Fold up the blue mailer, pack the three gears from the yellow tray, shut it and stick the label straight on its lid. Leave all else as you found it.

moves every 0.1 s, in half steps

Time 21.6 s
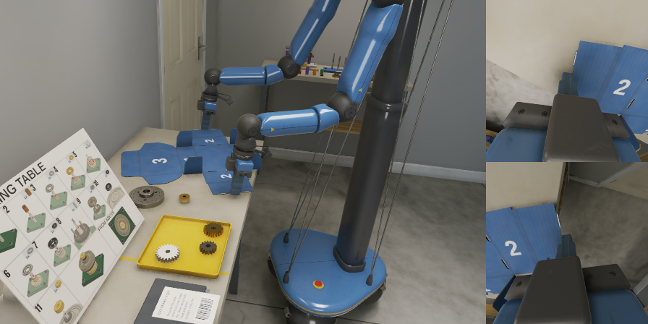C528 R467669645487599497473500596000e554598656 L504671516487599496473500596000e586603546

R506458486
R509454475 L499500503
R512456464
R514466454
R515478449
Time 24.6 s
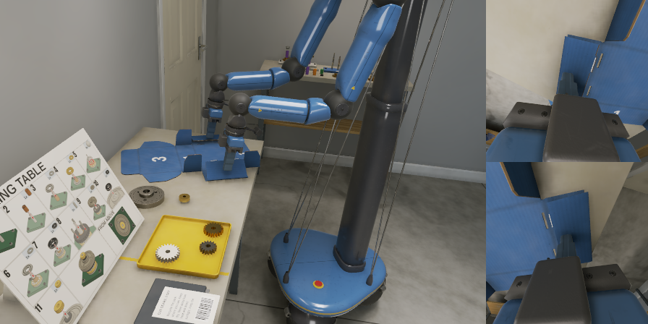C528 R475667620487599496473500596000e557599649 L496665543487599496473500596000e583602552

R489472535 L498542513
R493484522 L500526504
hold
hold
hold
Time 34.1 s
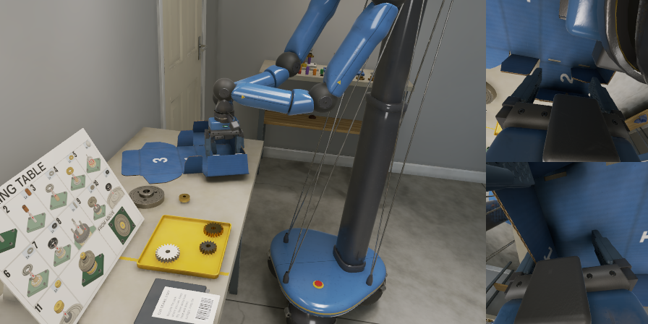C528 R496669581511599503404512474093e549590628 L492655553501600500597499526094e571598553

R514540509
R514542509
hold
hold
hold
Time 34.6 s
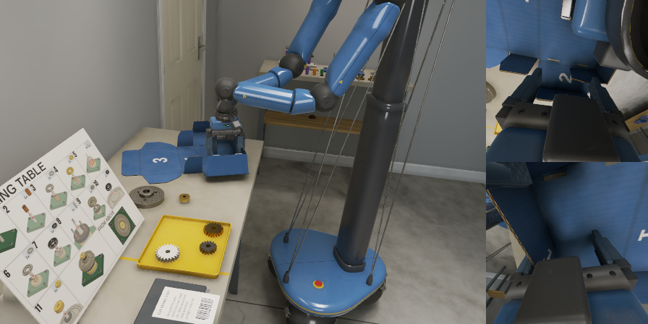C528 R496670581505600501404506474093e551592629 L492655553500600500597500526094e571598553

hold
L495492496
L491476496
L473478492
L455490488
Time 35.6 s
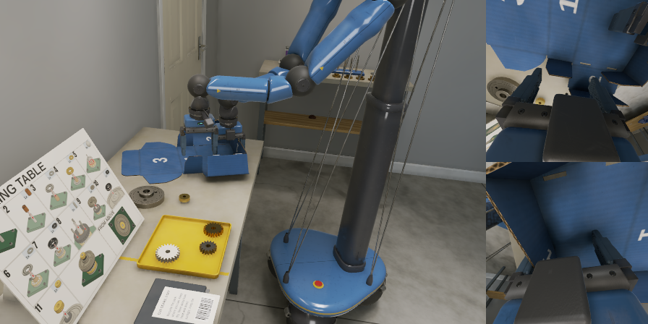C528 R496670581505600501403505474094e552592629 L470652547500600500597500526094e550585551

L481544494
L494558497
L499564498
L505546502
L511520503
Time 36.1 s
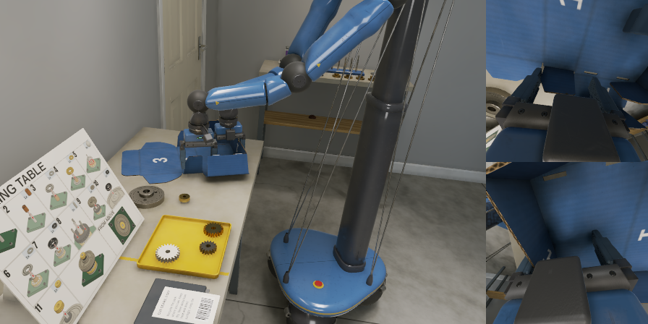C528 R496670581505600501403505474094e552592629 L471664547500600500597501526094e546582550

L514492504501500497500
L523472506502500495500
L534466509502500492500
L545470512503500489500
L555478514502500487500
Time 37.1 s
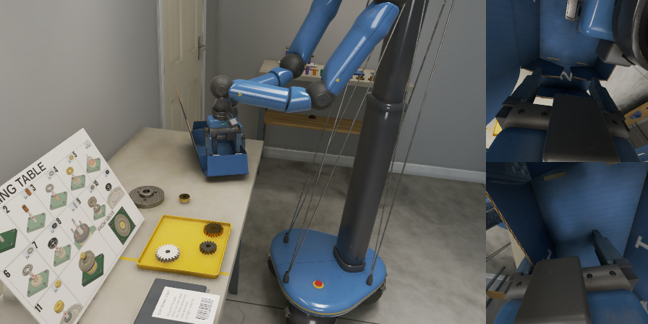C528 R496670581505600501403505474094e552592629 L493653553505600501596494526094e567596553

R514536509 L521526505499500503500
R514532509 L509528500499500510500
R511510508 L504524498498500505500
R510480506
R505442502
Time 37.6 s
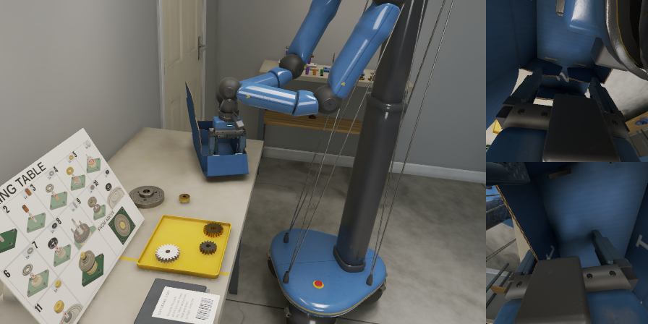C528 R497667582510600503404510474094e552592630 L494654553499600500596501526094e574600553

R494414494501500493468
R492424498500502496500
R491442505500504496500
R489460522498512496500
R485472540494524497500
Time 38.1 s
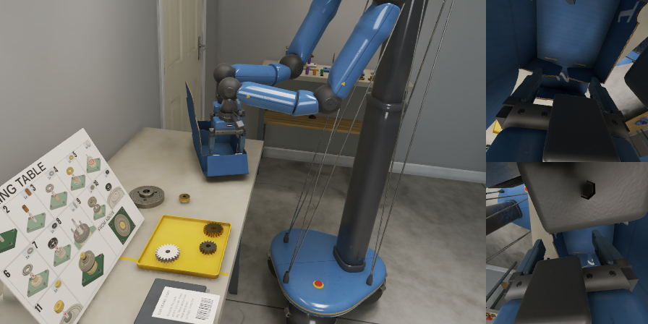C528 R496649585512599500403512481094e551593631 L494654553499600500596501526094e574599553

R480476561491536496500
R474474578490544494500
R471474586487550493500
R469478582485556492500
R466486573485562492500
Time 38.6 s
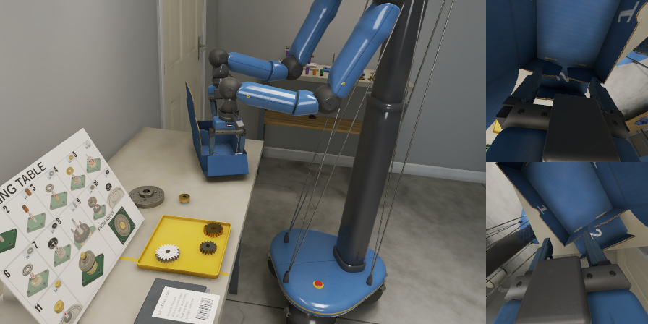C528 R489641607513597480405518526062e554597645 L494654553499600500596501526094e574599553

R463492563485566492500
R462498557482568492500
R460500553482568492500
R459500551482568492500
R459502551482568492500
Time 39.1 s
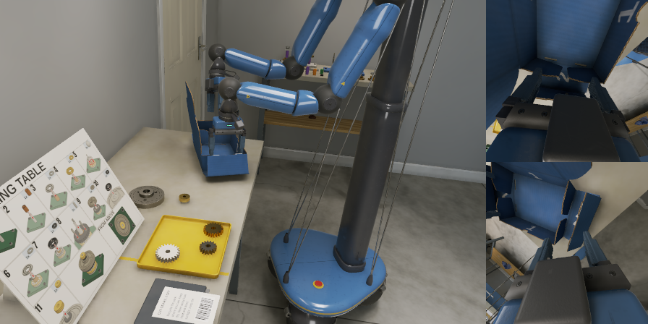C528 R479640623500591458442534574062e556599655 L494654553499600500596501526094e574599553

R461508550484564491500
R466514546484556491500
R472530537483540493500
R480544527481524494500
R489554517483512493500
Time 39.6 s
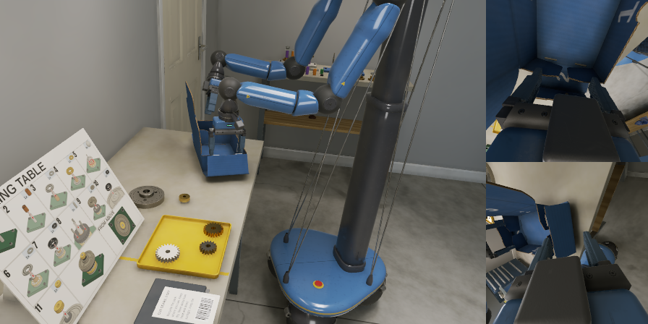C528 R473647633488583445478551583062e559600661 L494654553499600500596501526094e574599553

R492552511486504496500
R493532504492500498500
R496512500
hold
hold
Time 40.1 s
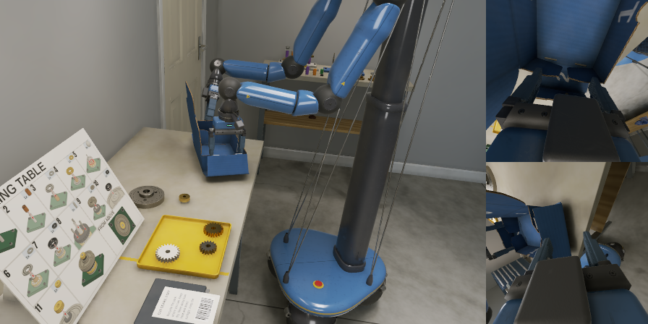C528 R472653635489580441479556580062e557600662 L494654553499600500596501526094e574599553

hold
R497502499500500500500
R500510487496500500500 L503522501501500497491
R507524467489500497500 L503522505
R512532450484500495500
R512536446478502493500
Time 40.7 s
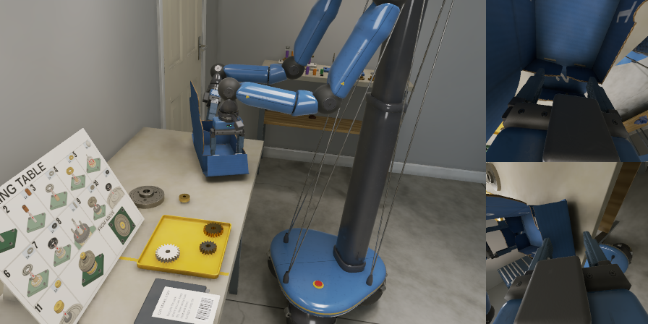C528 R474657628490576435480562576062e558600661 L494655553500600500597500526085e574599553

R511526453477500494490
R509508461479500495500
R505490468486500494480
R504476470491500496500
R503472467505500502500
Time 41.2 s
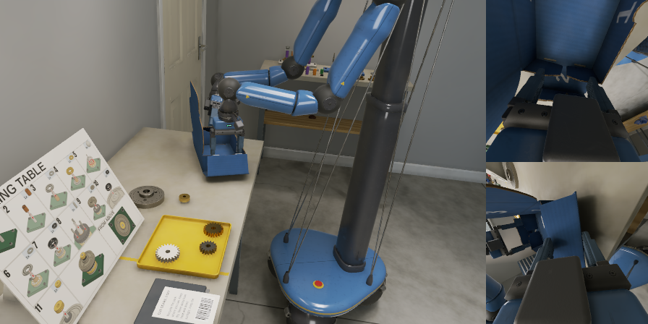C528 R477657618493564424483575564051e558600660 L494655554500600500597500526085e574599553

R504478457526500506500
R502488449541500512500
R498498446548502517500
R497508456550504521500
R497516472548506526500
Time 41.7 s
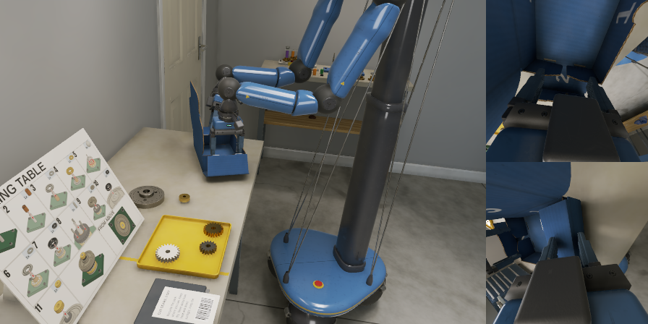C528 R478654606483586453477543587042e565602654 L494655554500600500597500526085e574599554

R497524486546506530500
R499534494543506534500
R498538501534504534500
R499536510522502529500 L503518501
R500534516510500519500
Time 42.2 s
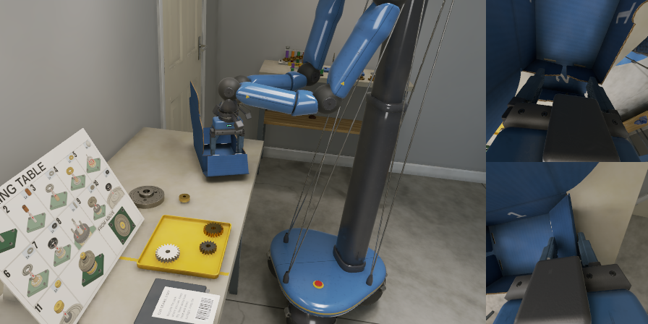C528 R478662605454588485475503597042e574604652 L494655554500600500597500526085e574599554

R503536519503500510500
R504530516502500504460
R501514506500500500460
R498506501500500500460
hold
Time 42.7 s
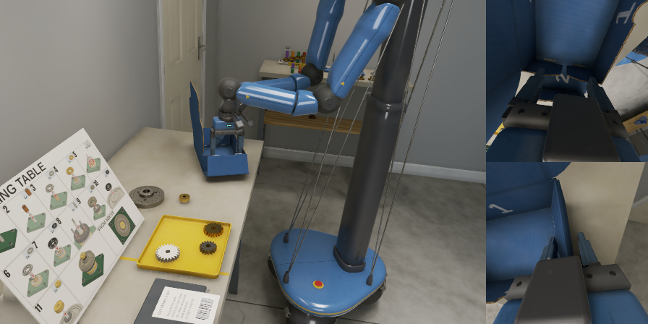C528 R479667608450586486474500597042e577605654 L494655554500600500597500526085e574599553

R498502501
R497500504502500499470
R496500502
hold
hold
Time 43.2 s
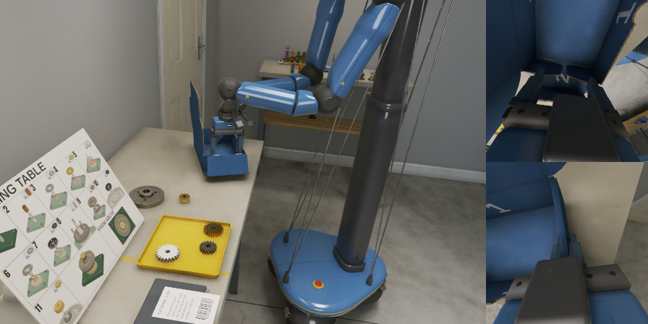C528 R479667608451586487475500597014e577604654 L494655554500600500597500526085e574599554

hold
hold
hold
R498510496498500501508
R498520496
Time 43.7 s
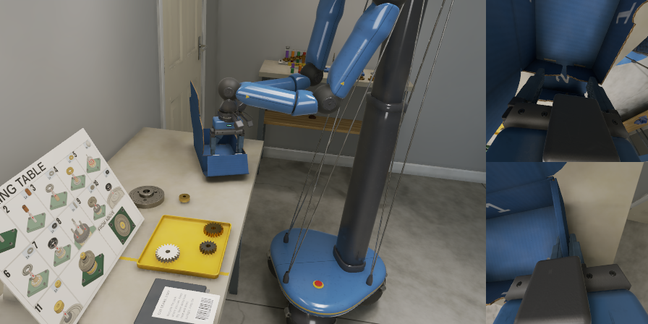C528 R479668608451586487474500597012e577604654 L494655554500600500597500526084e574599554

R497528499
R497536499
R497538499
R498536501500500500510
R496538502500500500506
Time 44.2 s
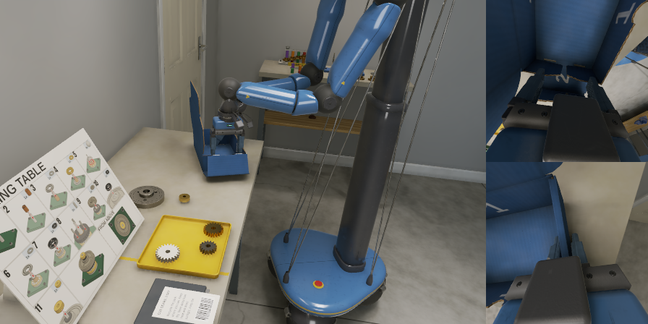C528 R479669608451586487475500597024e576604653 L495655554500600500597500526085e574599554

R496534505
hold
R496536505
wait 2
R496528505
R496520505
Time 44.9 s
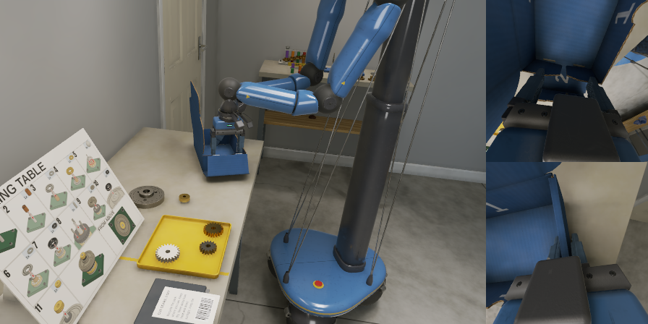C528 R479669608451586486474501597020e576604653 L495655554500600500596500526085e574599553

R496514505
R495508503499500503497
R496506502499500503496
hold
R496510502
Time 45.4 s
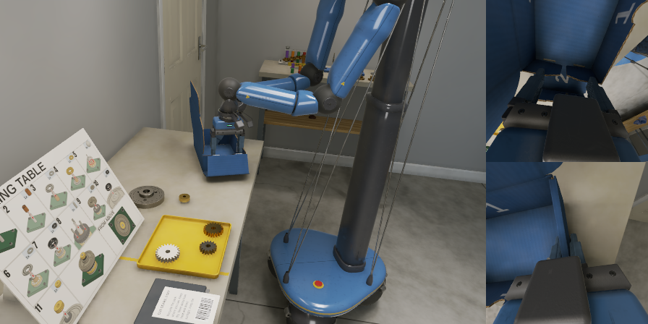C528 R479669608451586487475500597016e577605653 L495655554500600500596500526085e574599553

R496510502501500502497
hold
R496512502499500503497
R496520502
R496530502
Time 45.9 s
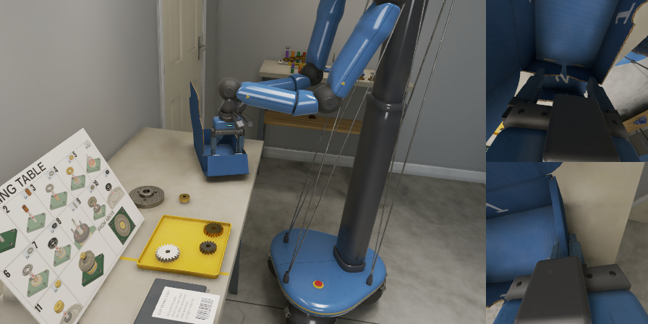C528 R479669608450586487475500597013e577604653 L495655554500600500596500526085e574599554

R496532502500500500496
R497532504500500500510
R497540504500500500507
R497546506
R497546506
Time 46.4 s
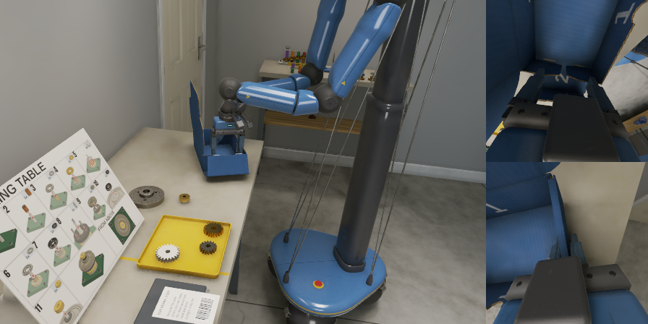C528 R479669609450586487475500597019e576604653 L495655554500600500596500526085e574599554

hold
hold
hold
hold
R498532501500498500481 L498506492500502500500
R499522498 L497492486500500500478
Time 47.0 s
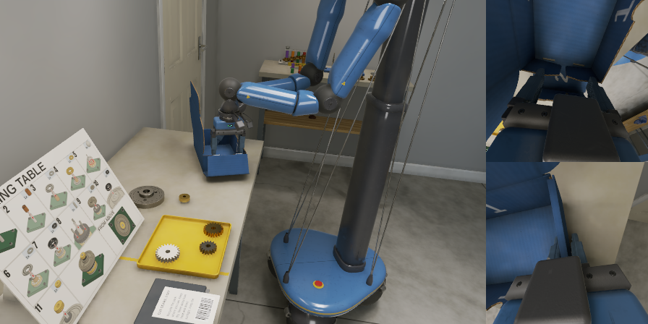C528 R479669609450586487475500597020e576604653 L495654553500600500597500526085e574599553

R500510496 L498470483503490501500
R499502494 L508454485509476500500
R498500496 L517454486516454500500
L524460485522436499500
L521470480527430499500
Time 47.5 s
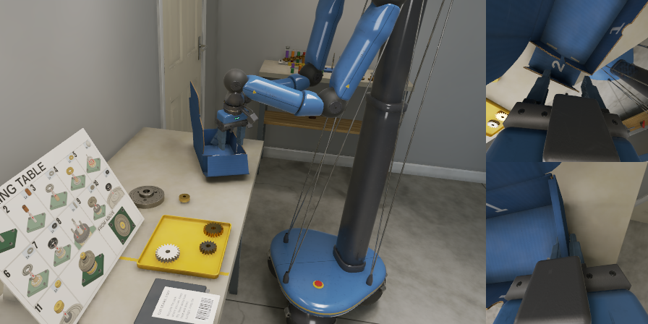C528 R479669608451586487474500597013e577605653 L499643549497599514579494562063e578601550

L513480473527428499500
L507488467527428499500
L502496461527430499500
L500500457527430499500
L499500455527428499500
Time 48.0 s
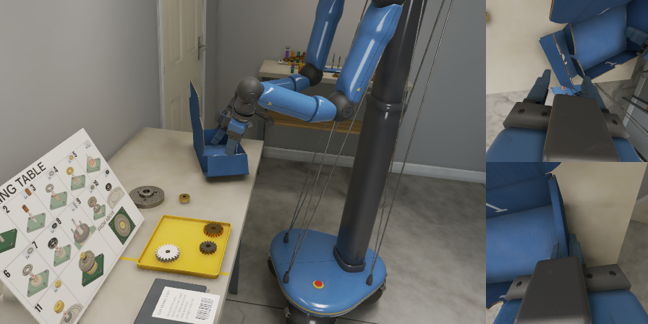C528 R479669608451586487474500597013e577604653 L500641538480593532522472593063e584602546

L500504454527428499500
L500512454527434499500
L501524463525450500500
L501538472523468501500
L500552479521484505500
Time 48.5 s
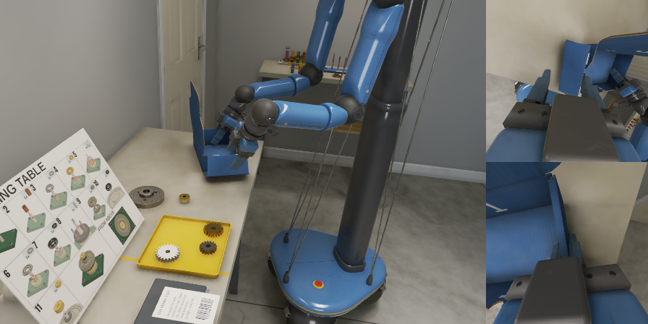C528 R479669608451586487475500597013e577604653 L500647528463583541478449584063e590603544

R500500500 L501554486516496505500
L503534494508500502500
hold
hold
hold
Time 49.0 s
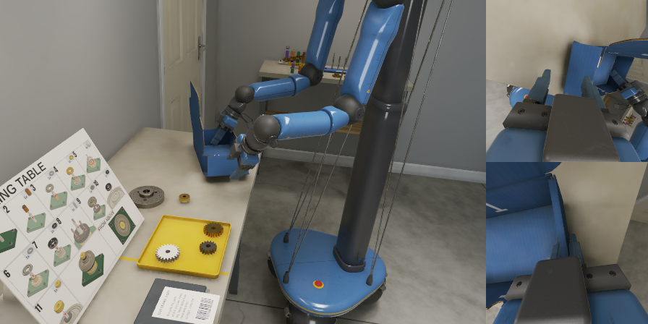C528 R479669608451586487475500597013e577604653 L500653527461580545479444580063e590603543

L495514521508500502500
L489530542515500503500
L486534551519498506500
L486530551523498508490
L490516544522500507500
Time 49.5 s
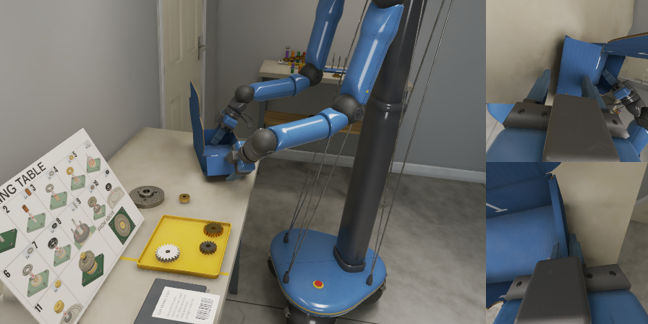C528 R479669608451586487474500597013e577604653 L497661538457570558481431570063e590603544

L490498537518500504480
L491478530513500502500
L492468527
L488472536485500497500
L481482544466500491500
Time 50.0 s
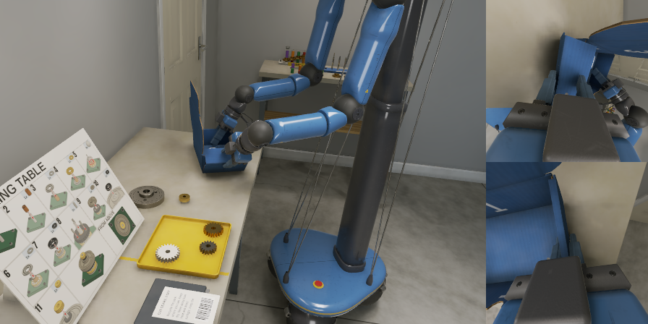C528 R479669608451586487475500597013e577604653 L494655547458571557481432571043e591604546

L478492548453498489500
L478502544446496493500
L484510529444496498500
L492518515446494502500
L498528508446494506500
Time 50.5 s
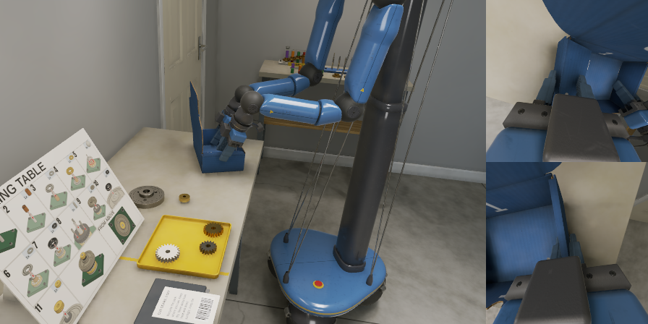C528 R479669608451586488475500597013e577604653 L490657556459591512474476594043e593604552

L501534502448496510500
L506534494459498513500
L509530488474498514500
L515532485487498509500
L516532487496500505460
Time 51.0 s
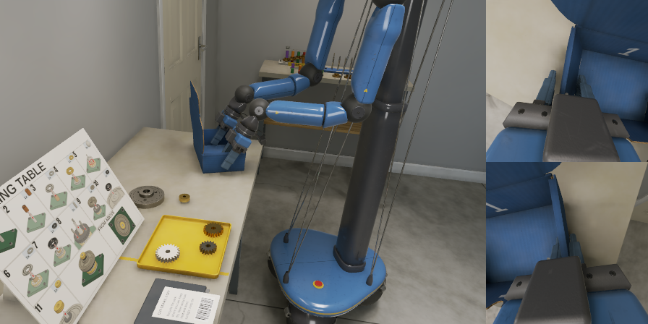C528 R479669608451586487474500597013e577604653 L492666554450586486473500596043e600605554

L510520493498500501460
L504508495500500500460
hold
L501500497500500500472
L501498497
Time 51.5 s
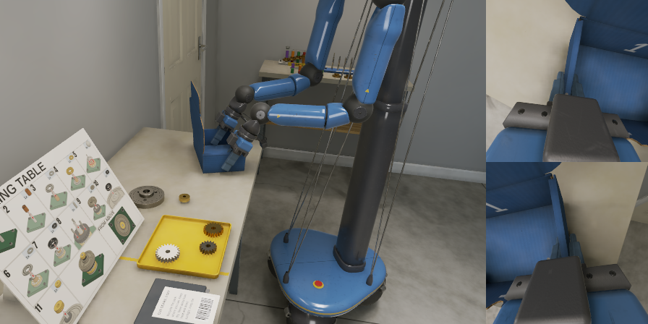C528 R479669607450586486474500597013e577604653 L493668553450586487474499596014e601605554

hold
hold
hold
hold
R501500502500502500508 L499508498500500500508
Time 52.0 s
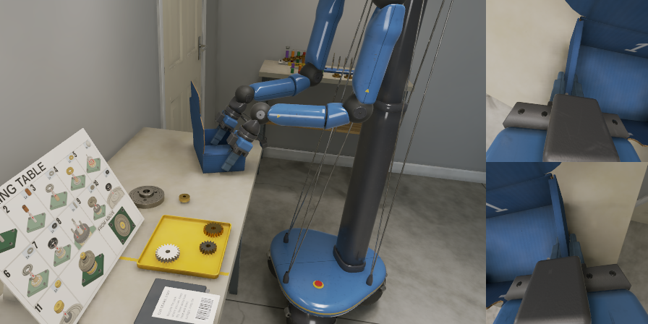C528 R479669608450586487474500597013e577604653 L493668553451586487474500597013e601605554

R501500502500502500521 L499518498
R498500501 L501528497
L502536495498498501508
L502536495
L502534495500500500510
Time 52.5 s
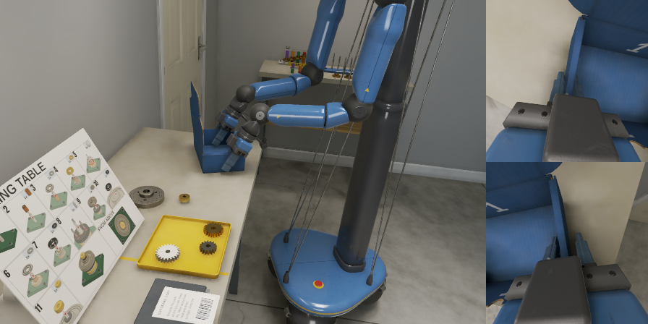C528 R480668608450586487475500597034e577604653 L493669553451586487474500597021e599605554

L502536492501500502506
L501536490499500503500
hold
hold
hold
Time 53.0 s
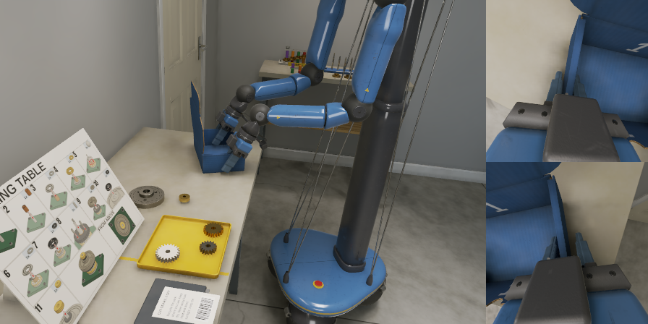C528 R480668608450586487475500597034e577604653 L493669553451586488474499597021e599605554

hold
hold
hold
hold
R489492492500498500500 L501514490496500500514
R485478490 L502492495
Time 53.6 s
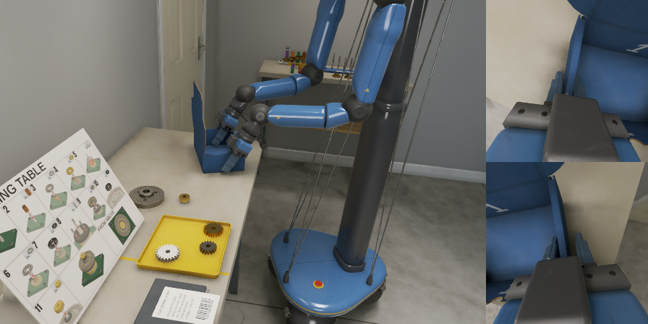C528 R479668608450586486474501597034e577605653 L493669553452587488474499597020e600605554

R492458493 L502468499
R506442499500500500540 L504442503498500505540
R517432507500500500540 L514424504497500504540
R519428515500500500540 L520416503498500501531
R520438528502502499540 L527422495500502500500
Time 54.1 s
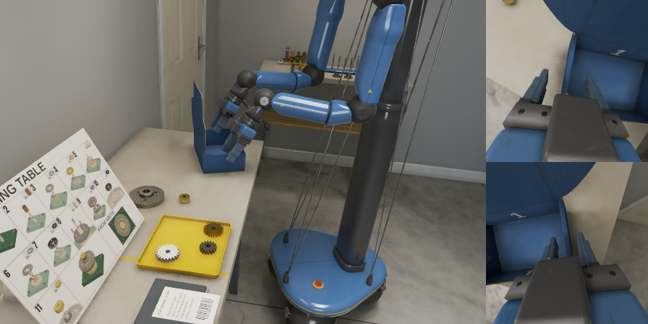C528 R481652608451586486474500597047e580605655 L496653553451586487474500597078e604605554

R519450540502504499533 L532430483501506497500
R523458556501506497500 L539436468502508495500
R528460569500506496500 L546440459502510495500
R533460578502508495500 L546450464500510496500
R534460577503508496500 L538460473500506496500
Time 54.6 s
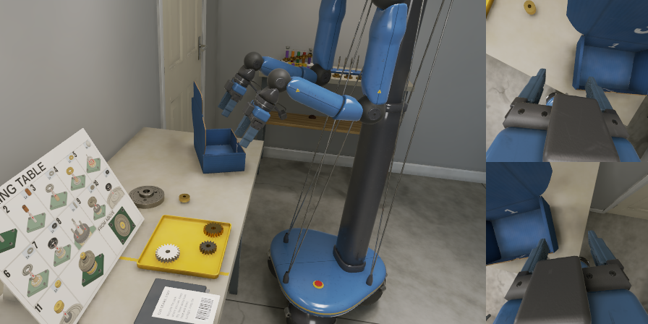C528 R488639625453587489479501598080e588605660 L507636545453588491482500598080e612605554

R529468566501506497500 L521478484
R520476550501506497500 L504494495500502500500
R508488528
R500498509
hold
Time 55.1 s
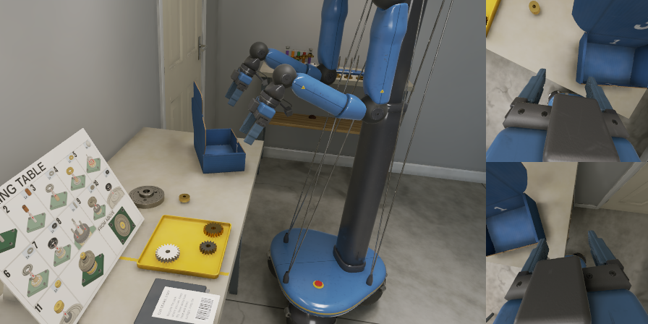C528 R493633636454588492483500599080e594605661 L510633543453588492483500599080e613605554

hold
B500501500
B500505500
B502512498
B503520497
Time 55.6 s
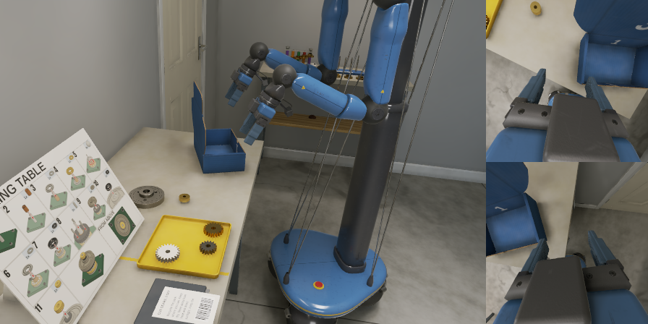C528 R493634635454588492483500599080e594605659 L510633542453588492483500599080e613605552

B504528496
B505535495
L501502493 B507541494
B507547494
B508552493
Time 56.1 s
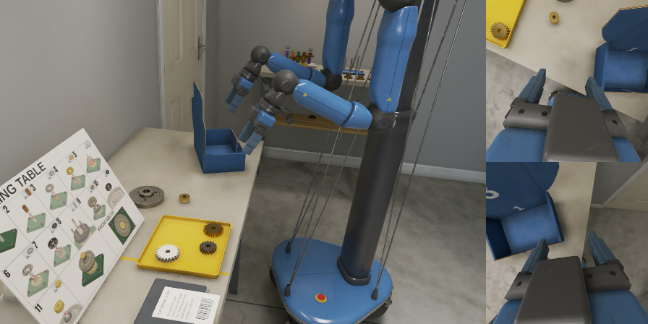C528 R494634616454588493485500599080e595605638 L508633523453588493485500599080e612605531

B509555492
B509558491
B509561491
B510562491
B510562492
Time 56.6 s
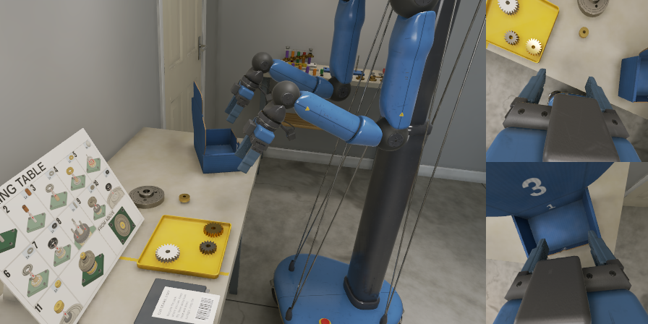C528 R494634586453588495489500599080e596605606 L506633493453588495489500599080e610605498

B509561492
B509559491
B509556491
B508552493
B507547494
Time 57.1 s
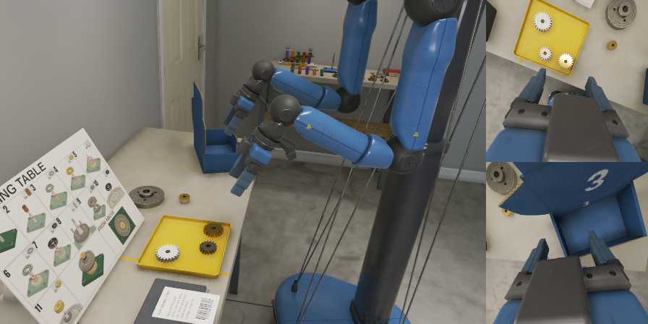C528 R494634557453588496492500600080e596605574 L502633463453588496492500600080e606605465

B507542494
B506535495
B504527496
B503520497
B502513498
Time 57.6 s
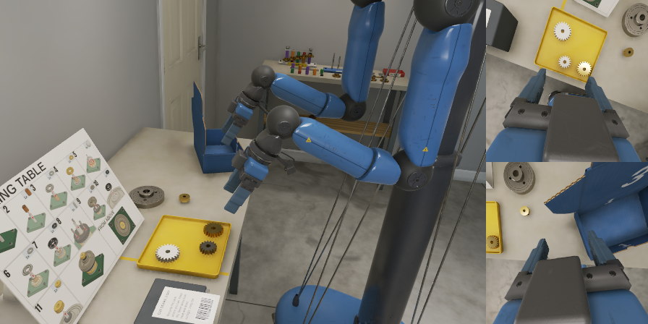C528 R493634541453588497494500600080e596605556 L500633447453588497494500600080e604605447

hold
hold
hold
hold
hold
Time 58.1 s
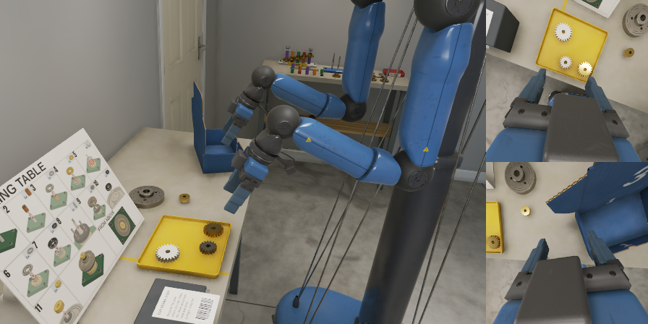C528 R493634541453588497494500600080e596605555 L500633447453588497494500600080e604605446

hold
L478504493503484496495
L455506492503468494500
L440508494504460491500
L434510495506456490500
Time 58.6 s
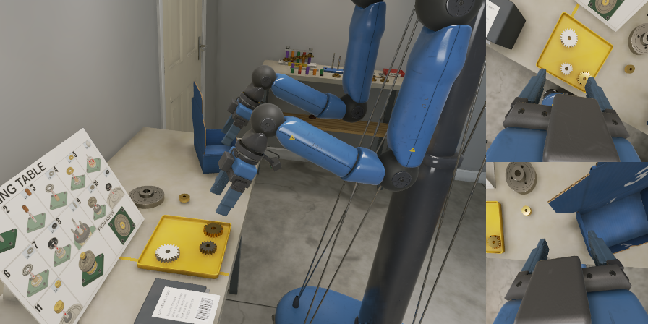C528 R493633540453588497494500600080e596605554 L492634445458590490474498596075e592605446

L433510493506454490500
L435508489505454488500
L436508491506454490500
L437510493506456490500
L444516494504460491500
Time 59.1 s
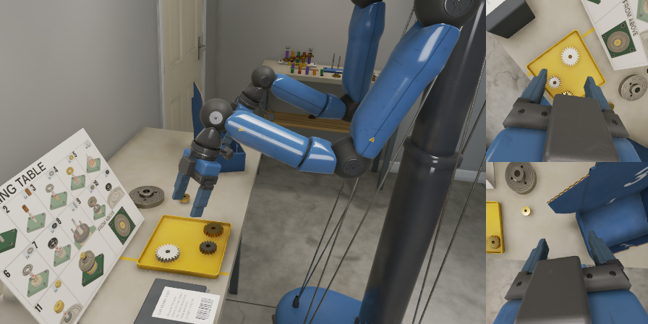C528 R493634540453588497494500600080e596605554 L473638443475595480435498576075e566600449

L453524493505468493500
L467540493504478495500
L480552493502488499500
L489556492500496500500
L496550493
